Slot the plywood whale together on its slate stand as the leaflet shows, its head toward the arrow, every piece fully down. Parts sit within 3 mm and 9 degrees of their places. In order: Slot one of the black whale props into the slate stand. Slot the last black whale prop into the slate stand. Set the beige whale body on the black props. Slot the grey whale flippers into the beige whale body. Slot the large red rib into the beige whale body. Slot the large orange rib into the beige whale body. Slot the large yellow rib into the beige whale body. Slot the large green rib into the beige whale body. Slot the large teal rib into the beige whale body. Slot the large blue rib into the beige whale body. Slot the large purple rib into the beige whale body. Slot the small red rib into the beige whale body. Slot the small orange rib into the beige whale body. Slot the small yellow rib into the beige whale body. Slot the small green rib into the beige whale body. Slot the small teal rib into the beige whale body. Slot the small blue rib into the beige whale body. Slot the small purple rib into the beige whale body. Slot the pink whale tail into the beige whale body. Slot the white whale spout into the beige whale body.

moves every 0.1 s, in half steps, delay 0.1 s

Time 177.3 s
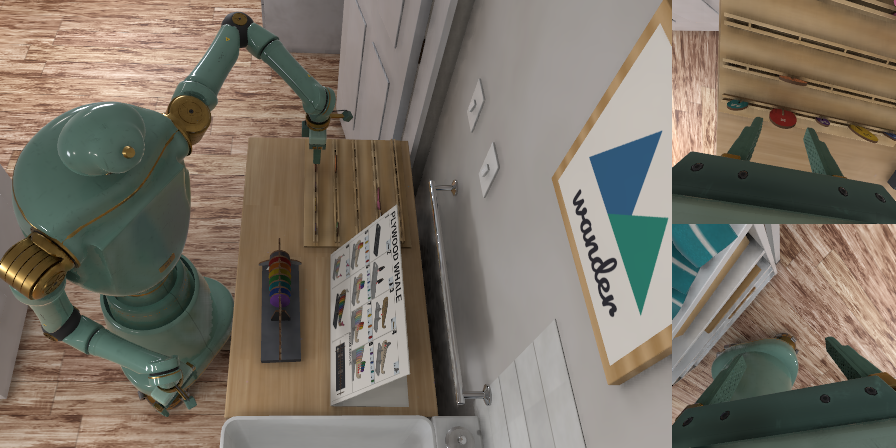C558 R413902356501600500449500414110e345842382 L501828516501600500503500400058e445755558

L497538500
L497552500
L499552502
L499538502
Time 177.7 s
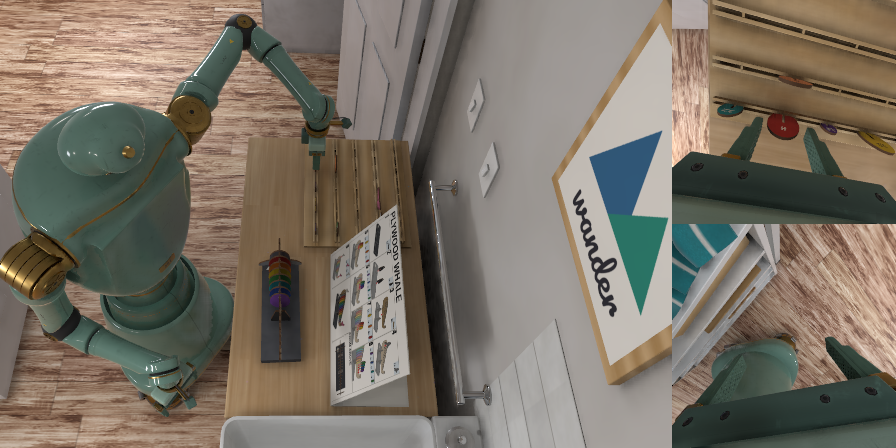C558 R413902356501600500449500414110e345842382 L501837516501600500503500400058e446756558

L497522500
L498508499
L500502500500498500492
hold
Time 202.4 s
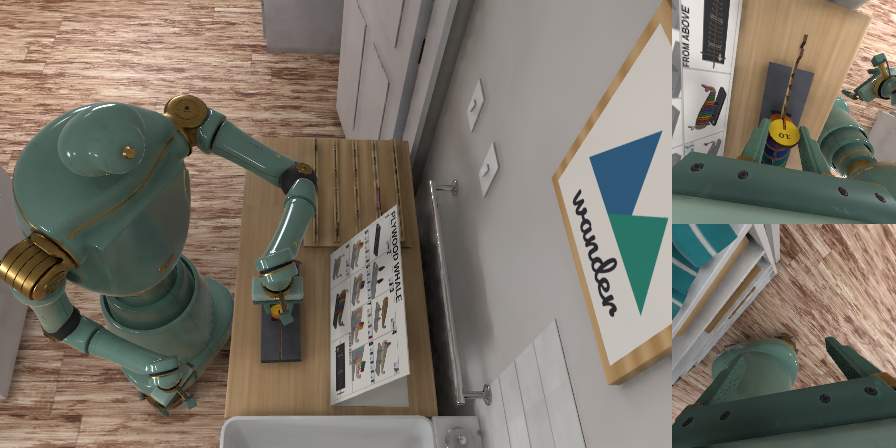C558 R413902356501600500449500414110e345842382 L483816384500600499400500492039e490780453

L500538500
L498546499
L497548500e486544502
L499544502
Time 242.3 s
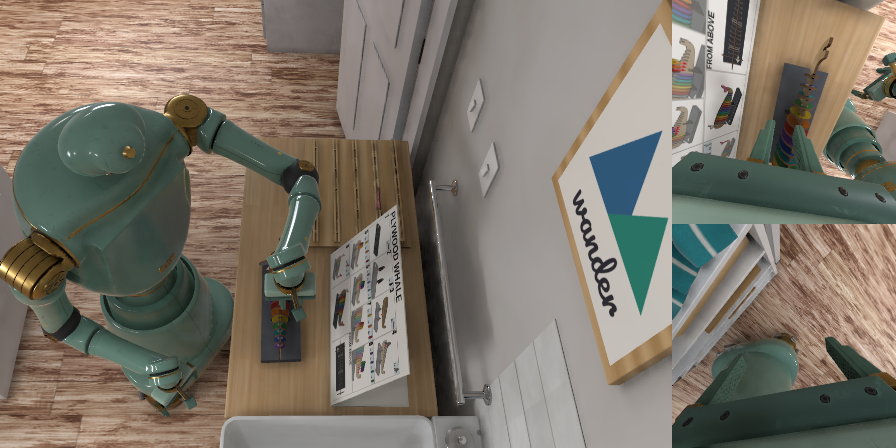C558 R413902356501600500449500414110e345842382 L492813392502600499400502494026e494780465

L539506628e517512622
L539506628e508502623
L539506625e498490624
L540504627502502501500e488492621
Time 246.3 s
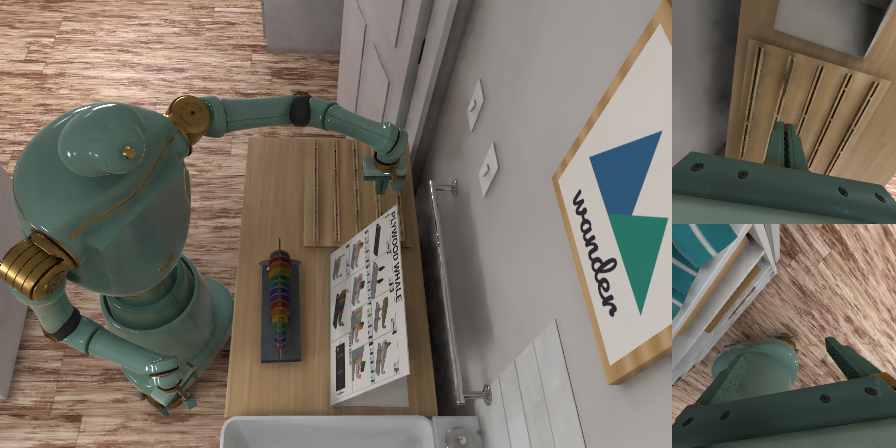C558 R413902356501600500449500414110e345842382 L544818476502600500400502491003e488784518

L404482410500454503500
L412486399499454504500
L423486387498454503500
L436484383499454502500e532486430
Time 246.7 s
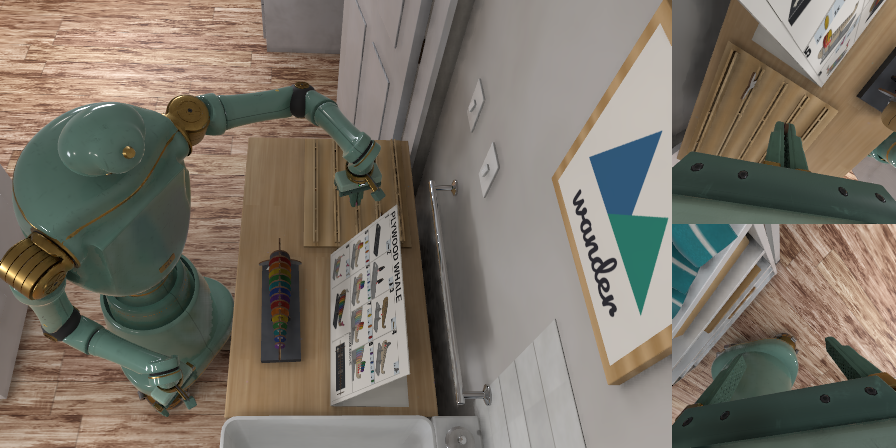C558 R413902356501600500449500414110e345842382 L524812457501600500409501458003e491777516

L442484378499454502500
L447486374499454502500
L453484373500454500500
L459484375500456500500e517474389
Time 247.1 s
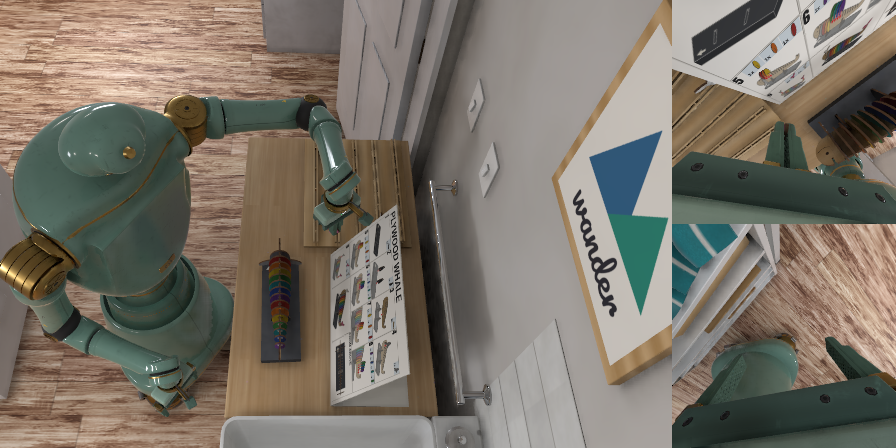C558 R413902356501600500449500414110e345842382 L512809431501600500429501430003e497772496

L460484373498456499500e508478388
L461486372498456499500e499476387
L460486369498456499500e489472380
L462484370498456499500e478472382
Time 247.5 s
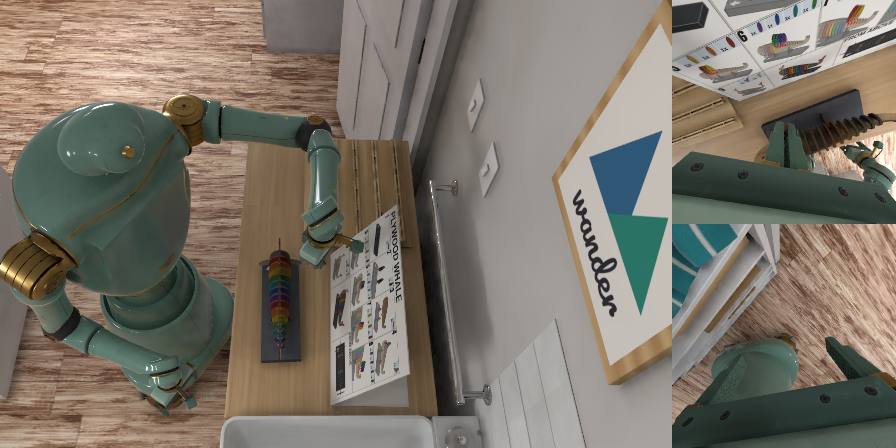C558 R413902356501600500449500414110e345842382 L504806405500600501454501411003e497766471

L461484372497456498500e468472379
L461486372497456498500e456474378
L462484370497456498500e440476377
L463486376497458498500
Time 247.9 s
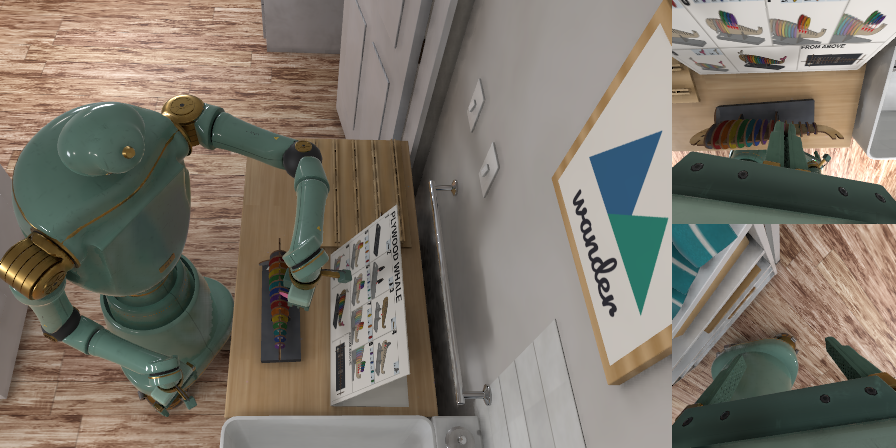C558 R413902356501600500449500414110e345842382 L496803381500600501481501402003e491761452

L470502398497466498500
L478520428497476498500
L489526463
L498522486498496499500
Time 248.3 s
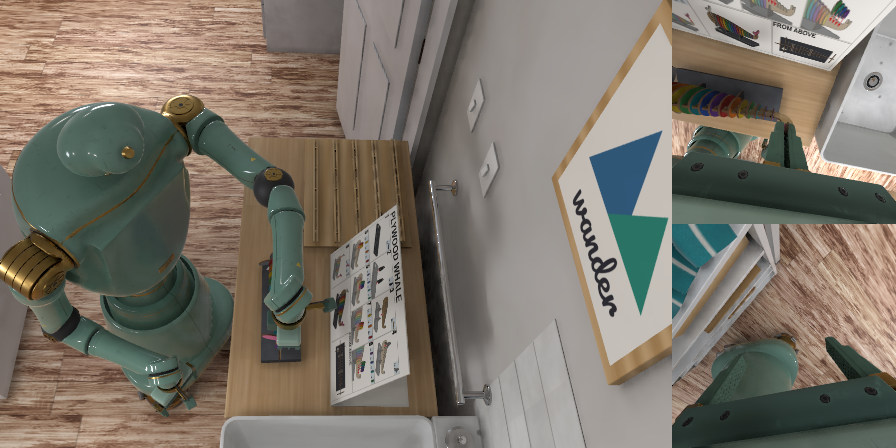C558 R413902356501600500449500414110e345842382 L489804359500600501507501400003e475760429

L500512497
hold
hold
hold
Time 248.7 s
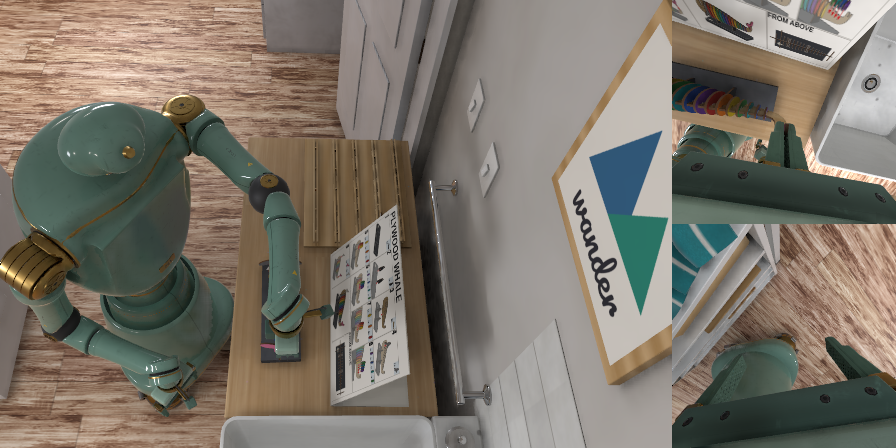C558 R413902356501600500449500414110e345842382 L489806359501600500507500400003e475760429

hold
hold
L502512501
L500522503
L500526503497498500500
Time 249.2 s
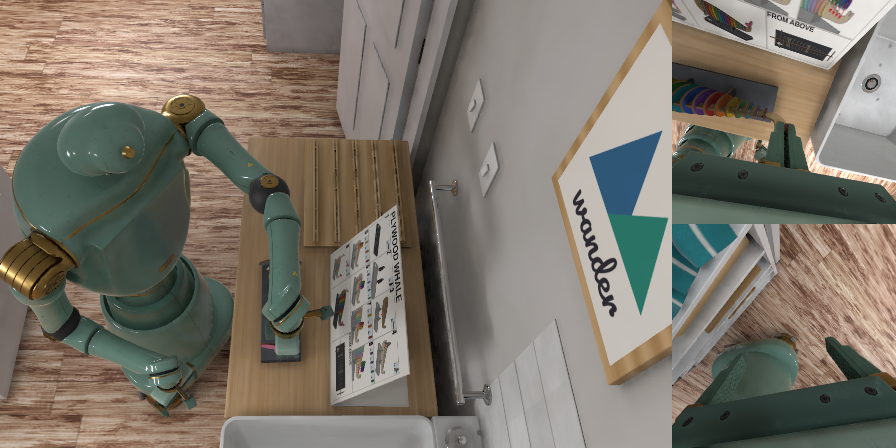C558 R413902356501600500449500414110e345842382 L489808359501600500507500400003e475761429

L500524500
L500528500
L498532499
L500528500
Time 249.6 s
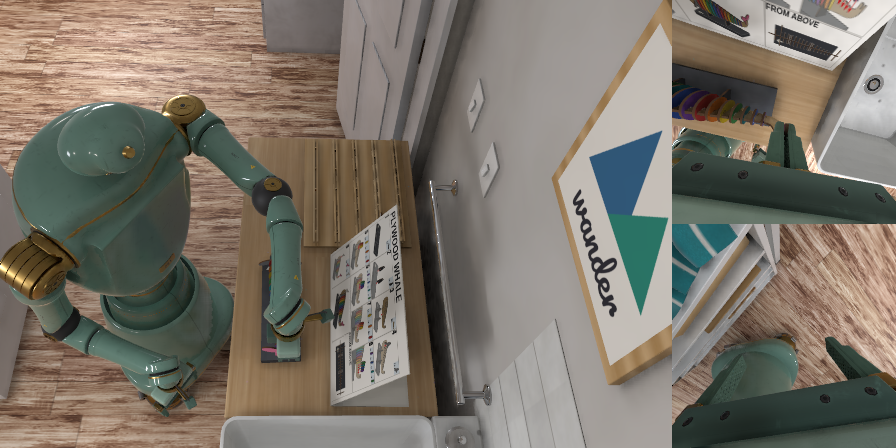C558 R413902356501600500449500414110e345842382 L490814359500600499508499400003e476765430

L499518502
hold
hold
hold
L500498500500500500514
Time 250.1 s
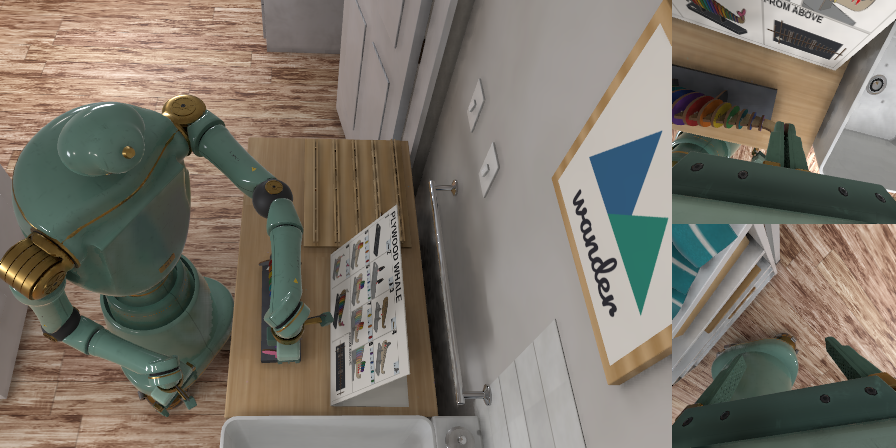C558 R413902356501600500449500414110e345842382 L490818359500600499508499400003e476767430

L500500500500500500513
hold
hold
L499484502
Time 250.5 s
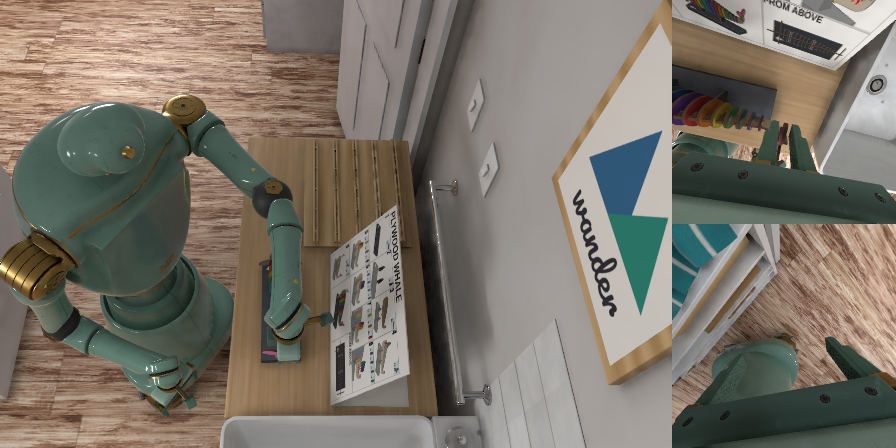C558 R413902356501600500449500414110e345842382 L490818359500600499508499400016e476767430

L499460504500502500500
L500448527500508500510
L500456569502520501500
L501476606502532501500
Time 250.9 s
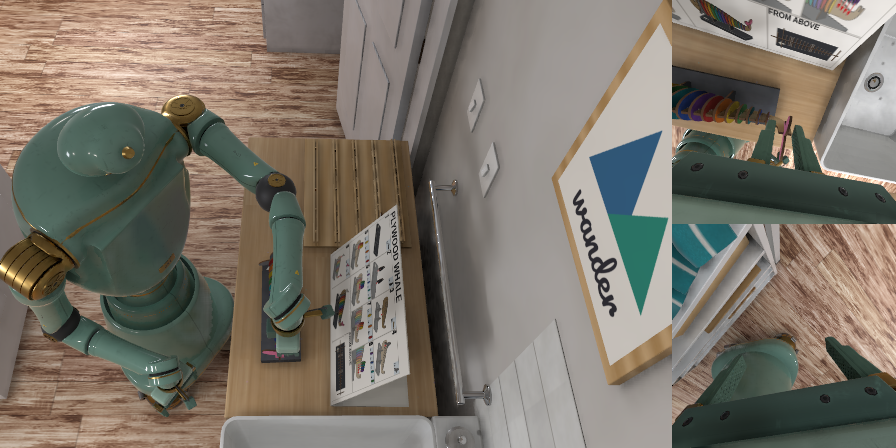C558 R413902355501600500449501414110e345842382 L490810362501600499504499400026e478764433

L500496628502540501500
L499508636502542501500
L499512639503542502500
L501512638503542502500
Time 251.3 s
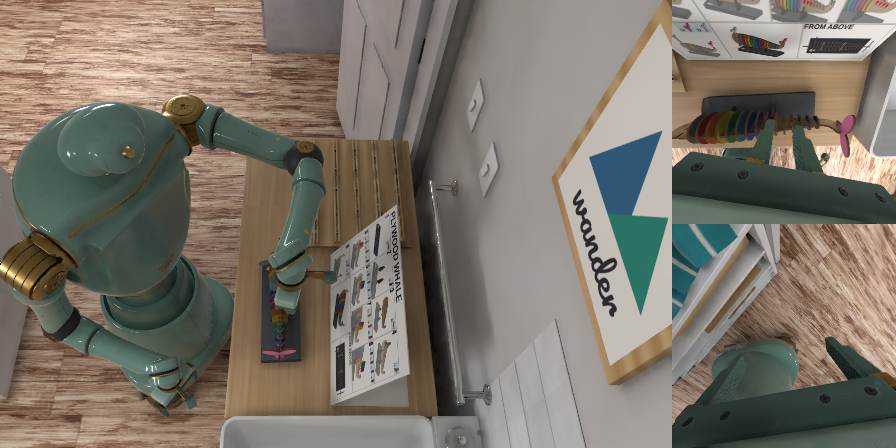C558 R413902356501600500449500414110e345842382 L491809392501600498473499404026e495765464

L499514636503542502500e519528629
L503514637503544502500e508532628
L510514635503546502500
L522514631503546502500
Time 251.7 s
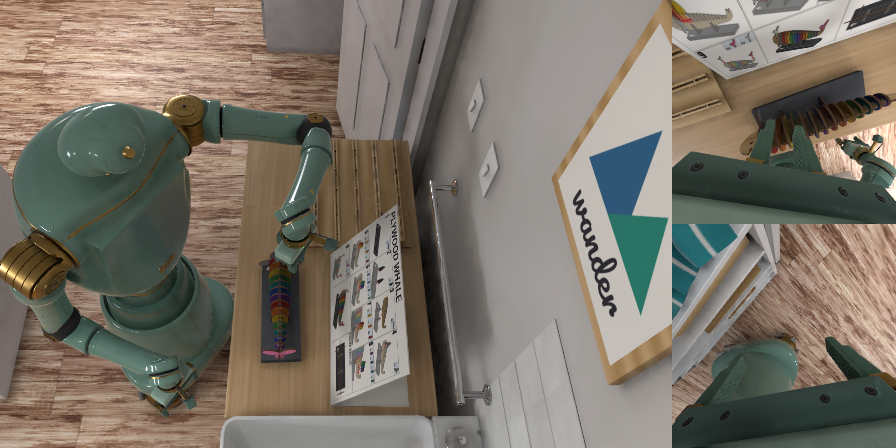C558 R413902356501600500449500414110e345842382 L492812416501600498448499415026e498770484

L535514627503548502500
L552514620502550501500
L571516611502552501500e462526595
L589516592502550501500e469526561
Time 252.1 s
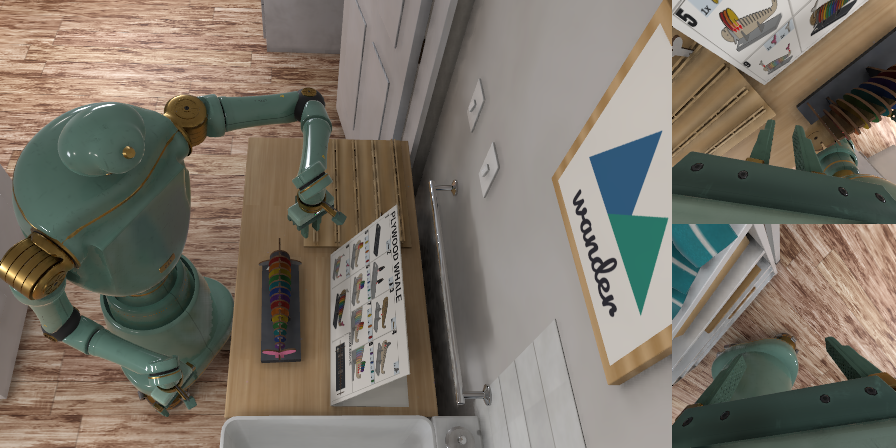C558 R413902356501600500449500414110e345842382 L501814442501600499421500438026e493774510

L607516573503548500500e481524531
L622514557501548498500
L631514544501546498500
L629520535501542498500
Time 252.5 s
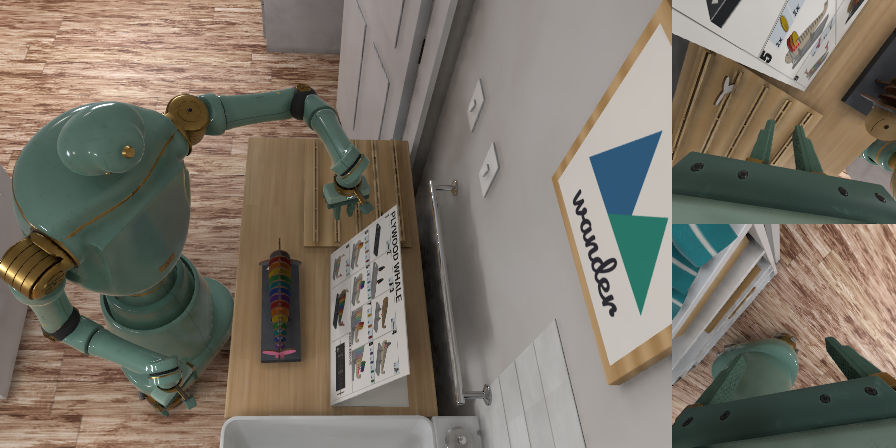C558 R413902356501600500449500414110e345842382 L524817456500600499405499469026e489779518

L625528532501540496500
L601544527501532496500
L563560518501520496500
L530558509502510497500
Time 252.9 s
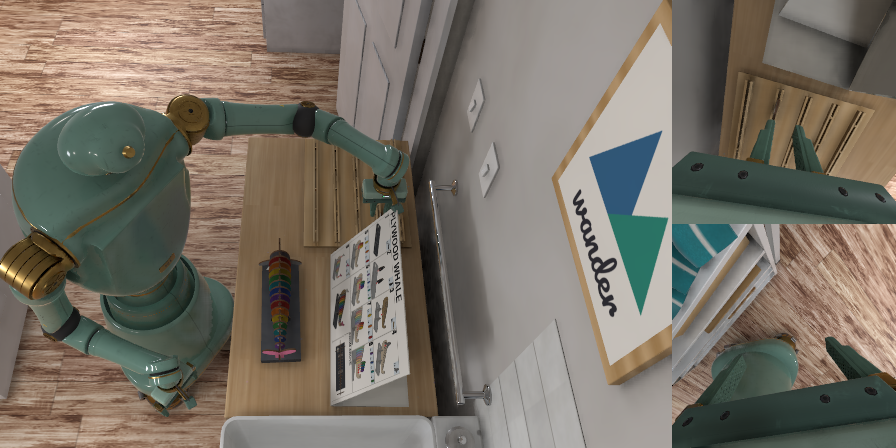C558 R413902356501600500449500414110e345842382 L547824462499600499400499493026e492784508

L509540504
L502522501
hold
hold
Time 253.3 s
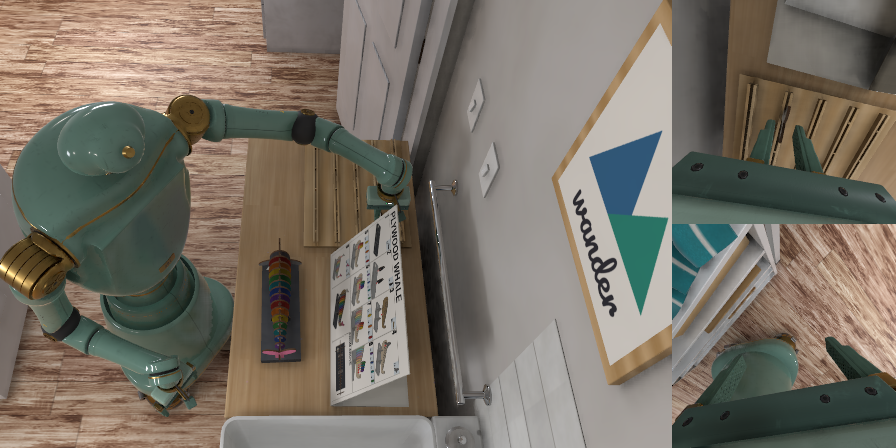C558 R413902356501600500449500414110e345842382 L549832462500600500400500496026e491789505

hold
L499522502498500499500
L499542502
L500542500
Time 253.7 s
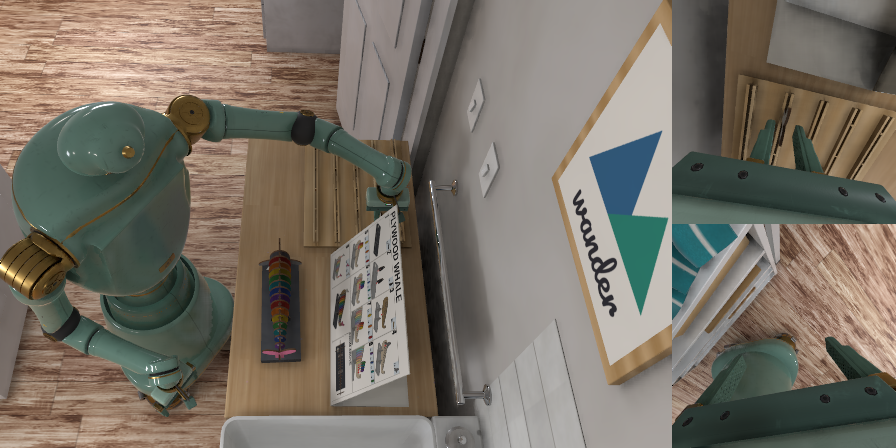C558 R413902356501600500449500414110e345842382 L549836463501600500400501496026e491791505

L498528499
L498512499
L500504500500502500474
L500500500
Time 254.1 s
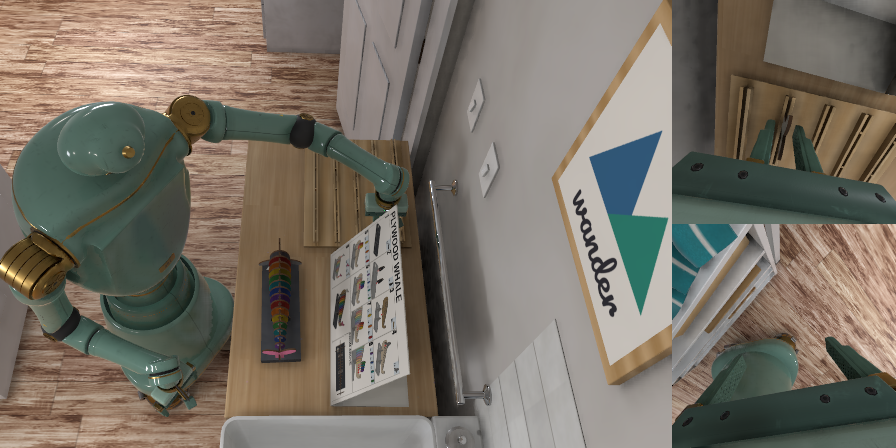C558 R413902356501600500449500414110e345842382 L549840462501600500400501496018e490793505

hold
hold
L500494500
L497476500500498500500
L493452500500494500500
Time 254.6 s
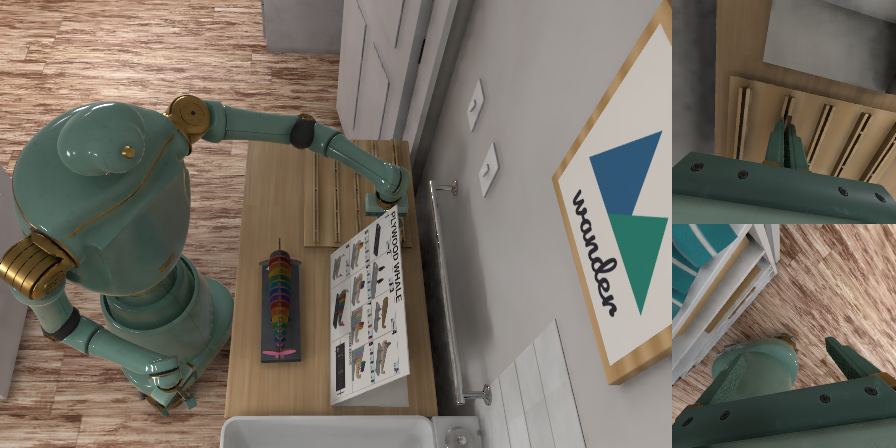C558 R413902356501600500449500414110e345842382 L549840462500600500400500497004e490793505

L469434495500482500500
L439426489500464500500
L409434482499446502500
L390446476499434504500
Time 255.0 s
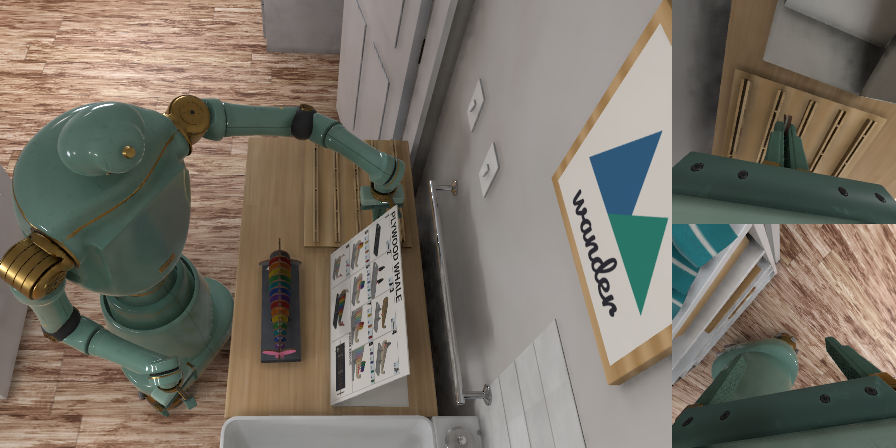C558 R413902356501600500449500414110e345842382 L541826461503600500402502478004e489785514

L381456467499428504500
L381458460499426504500
L386456454499426504500
L388454447499426504500
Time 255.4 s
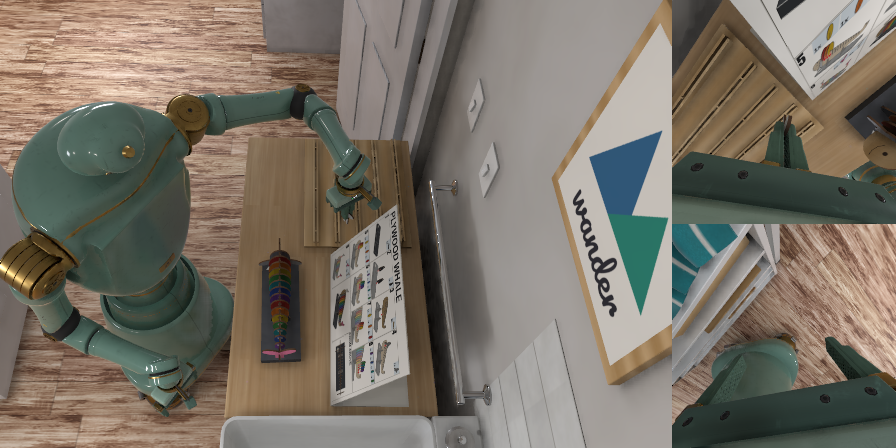C558 R413902356501600500449500414110e345842382 L517817454502600499426501433004e489776519

L393454444499428504500
L395456440499428504500
L396456436500428503500
L402460441500432503500e523452436
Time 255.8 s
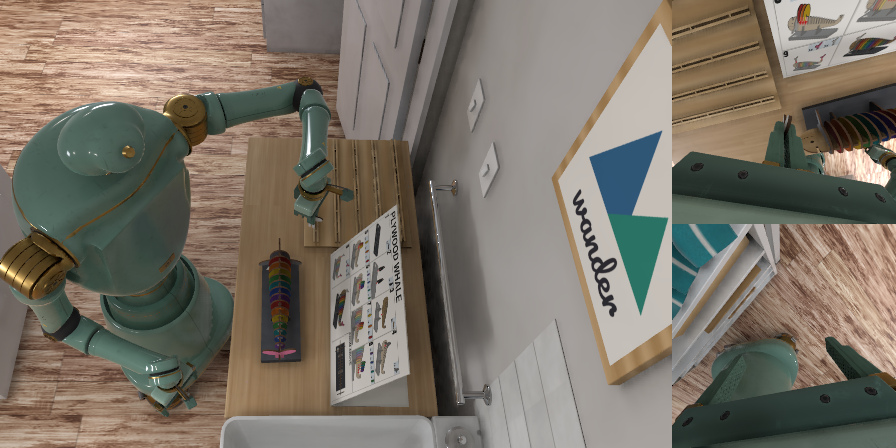C558 R413902356501600500449500414110e345842382 L497808443502600499464500407004e492769514

L421480452499444502500
L441502466499458502500
L467514481499478502500
L487516494
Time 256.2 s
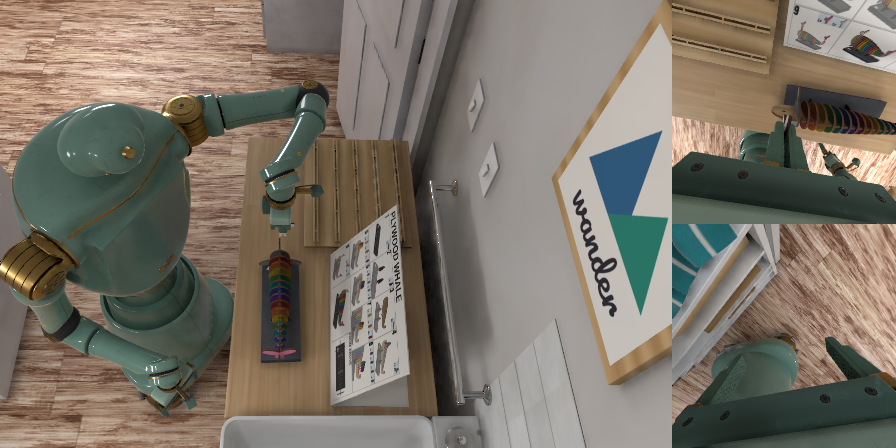C558 R413902356501600500449500414110e345842382 L481804433501600499504499400004e496761503

L497510498
hold
hold
L500500500
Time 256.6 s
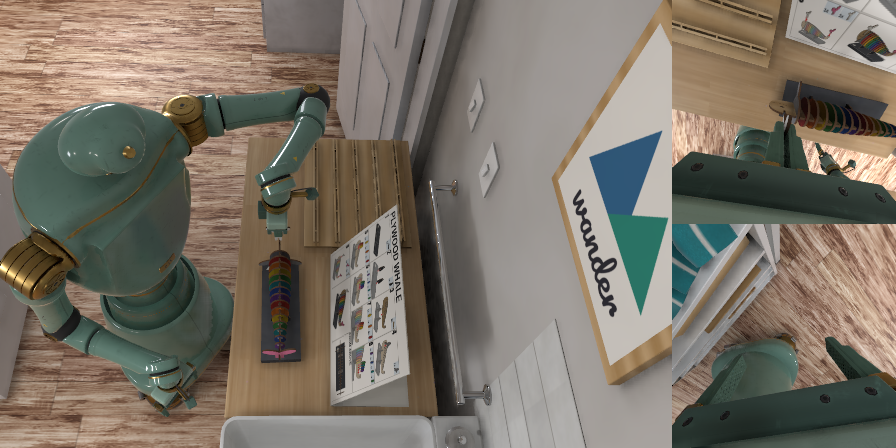C558 R413902356501600500449500414110e345842382 L479807432501600499507499400004e496762502

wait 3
L500510500
L502522501
L502528501
L500526500
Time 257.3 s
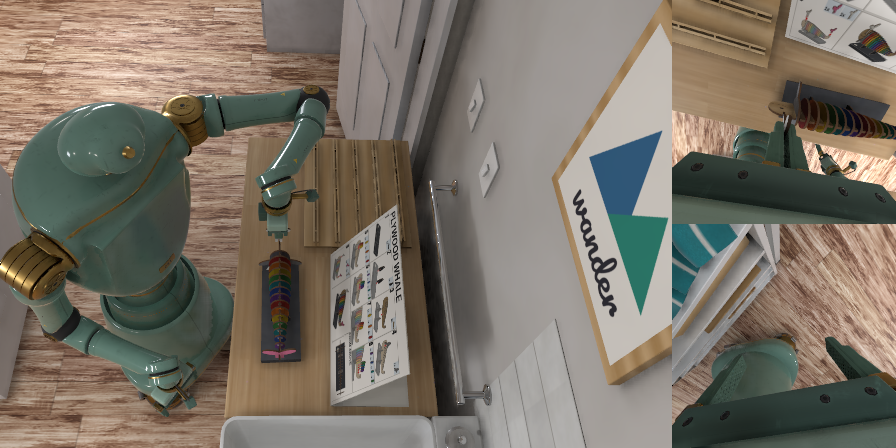C558 R413902356501600500449500414110e345842382 L479809432501600499507499400004e496764502

L500528500500500497500
L499532502
L497526500
L498518499
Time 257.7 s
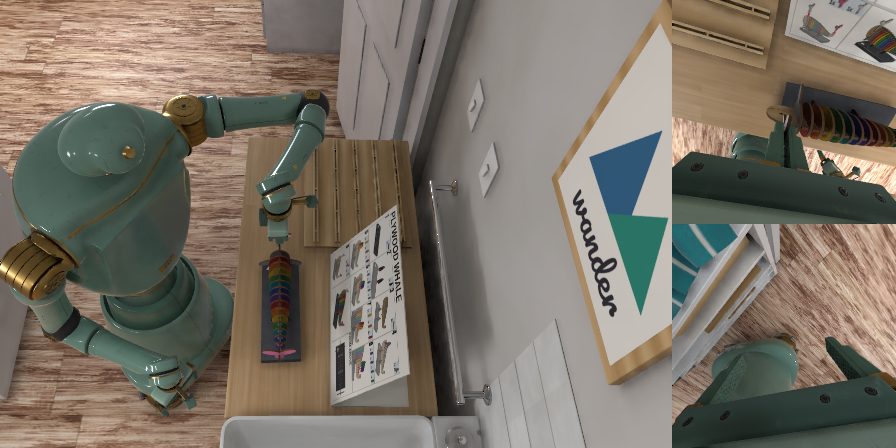C558 R413902356501600500449500414110e345842382 L480816432502600499507499400004e496768503

L500508500
hold
hold
hold
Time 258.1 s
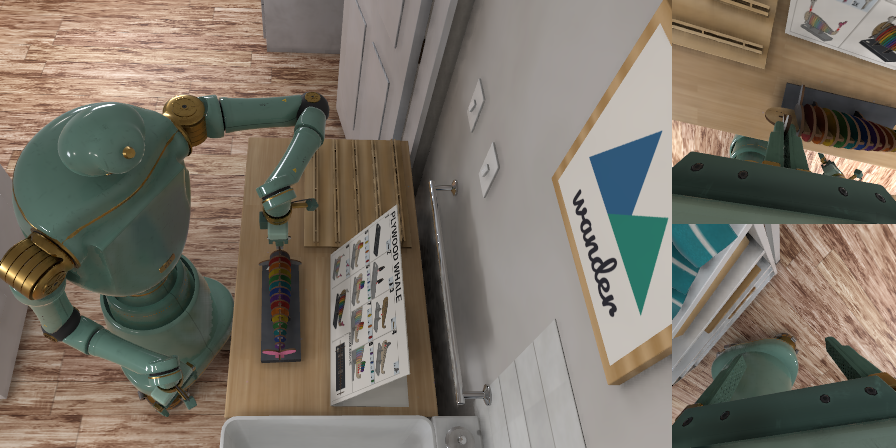C558 R413902356501600500449500414110e345842382 L480818432502600499507499400004e496770503

hold
L500500500500498500514
L500500500500500500512
L497500500500500500500
L497498500
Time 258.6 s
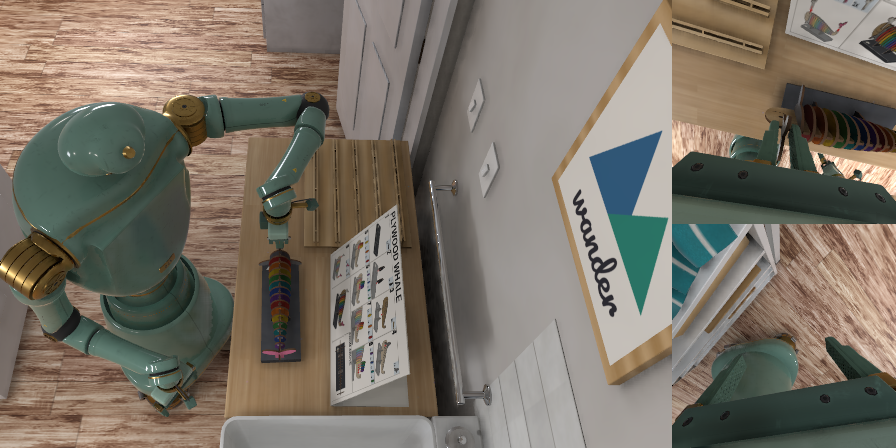C558 R413902356501600500449500414110e345842382 L480818432502600499507499400016e496770503

L500488500
L500472500
L497450500e501472498
L494428501e501456496
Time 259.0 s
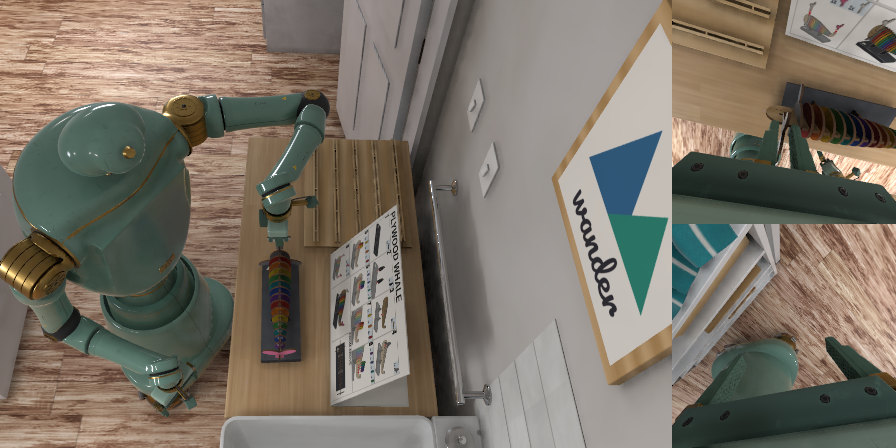C558 R413902356501600500449500414110e345842382 L480814432502600499508499400016e496768503

L488414499500500500540
L478408499502500501540e494414491
L474418499502500501530e488406496
L478436499e487424498
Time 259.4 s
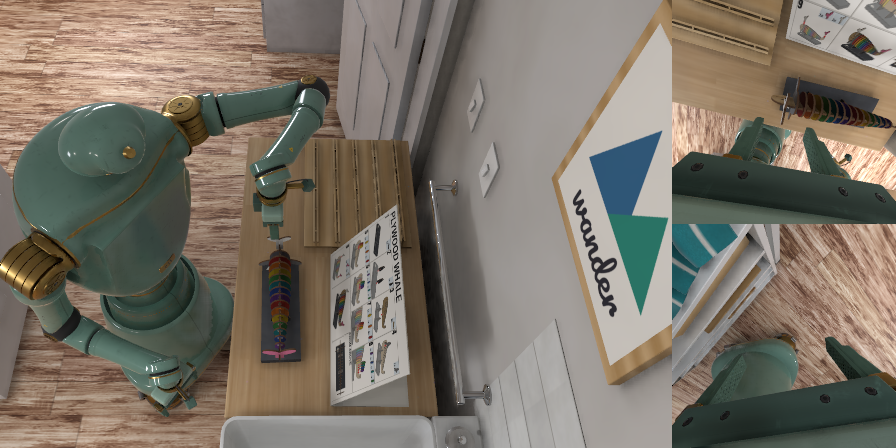C558 R413902356501600500449500414110e345842382 L476796432502600499507499400061e495755502

L486458500e486446502
L493474500e490466500
L496486499e493478503
Le498494499
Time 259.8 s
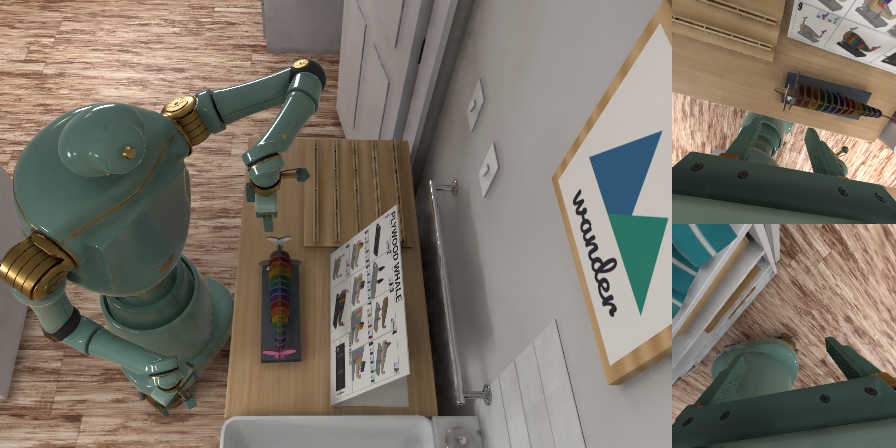C558 R413902356501600500449500414110e345843382 L474788432501600499507499400060e493742502

hold
hold
hold
hold
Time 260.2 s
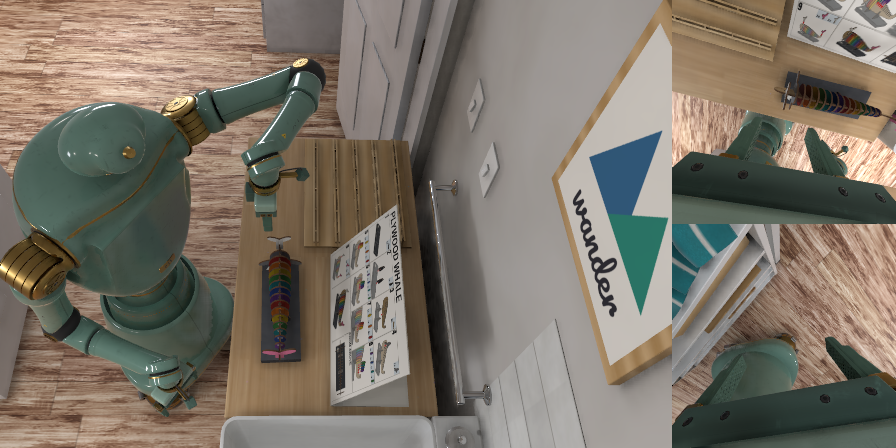C558 R413902356501600500449500414110e345842382 L473788432501600499507499400060e492742501

hold
hold
hold
hold
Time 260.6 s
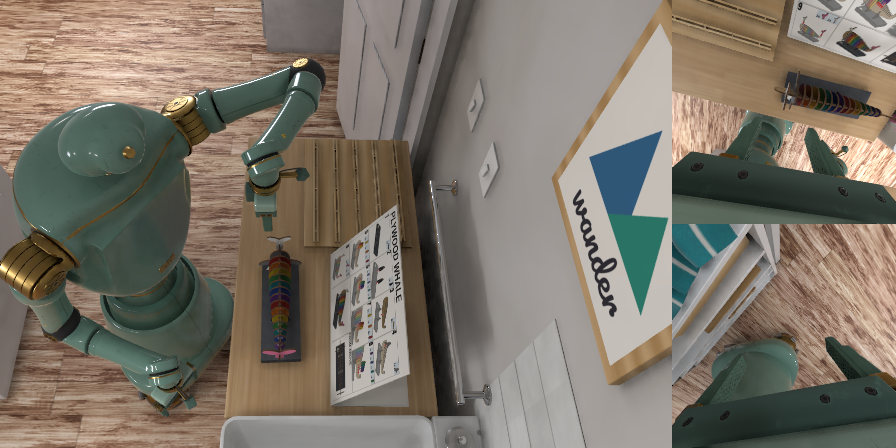C558 R413902356501600500449500414110e345842382 L473788432501600499507499400060e492742501

hold
hold
hold
hold
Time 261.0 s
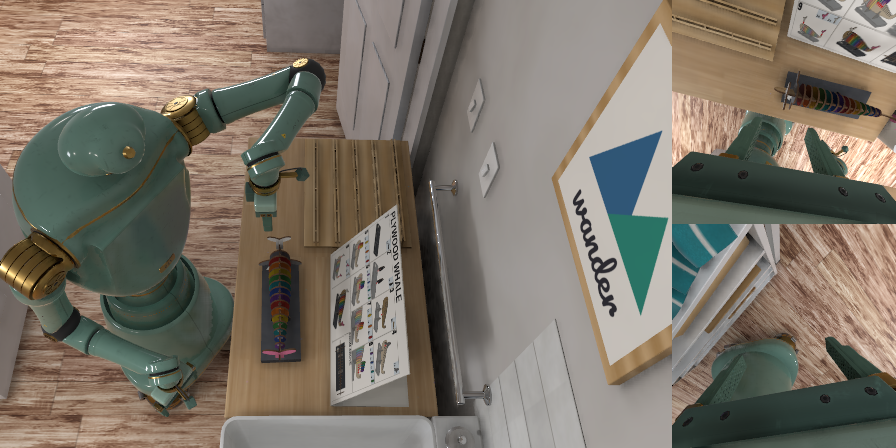C558 R413902356501600500449500414110e345842382 L473788432501600499507499400060e492742502

done
